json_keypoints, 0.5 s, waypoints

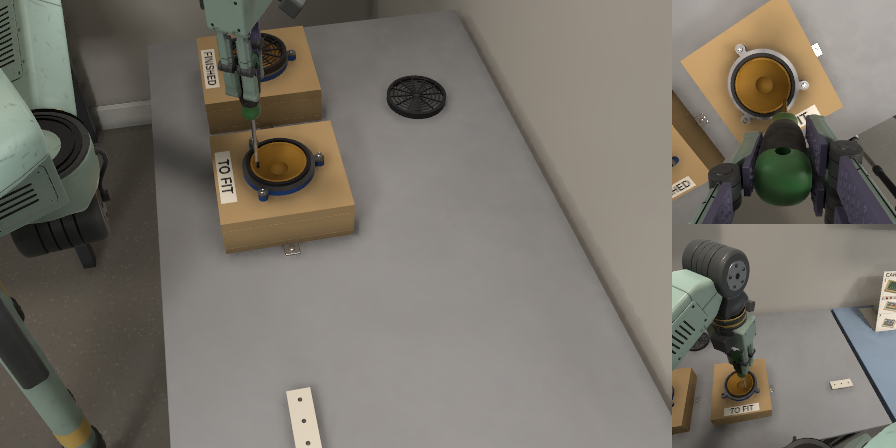R 509 -27 270, 0 0 -100, -85 -52 0, 31. Base. Camera 124 -688 873, 40 50 -77, 78 -63 0
{"arm": {"points": [509.0, -26.6, 390.3, 531.0, -13.8, 270.3, 487.3, -40.6, 270.3]}, "base": [0.0, 0.0, 0.000]}

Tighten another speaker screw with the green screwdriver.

{"arm": {"points": [521.5, -3.5, 390.8, 520.2, 15.2, 270.7, 522.7, -22.9, 270.9]}, "base": [0.0, 0.1, 0.000]}
